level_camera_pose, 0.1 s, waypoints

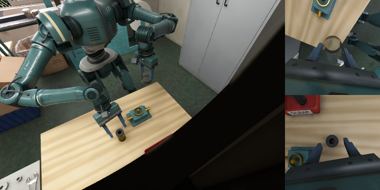R -147 547 265, 32 87 -36, -76 1 -65, 64. L -3 439 520, 0 100 1, -69 -1 73, 58. Base. Camera 622, -4 76 65, 100 6 0
R463637316532587464424501435064 L499610380500600501431499573058 B500500500

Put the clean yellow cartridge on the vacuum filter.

R464640315533587463425501434064 L499610380500600500431500572051
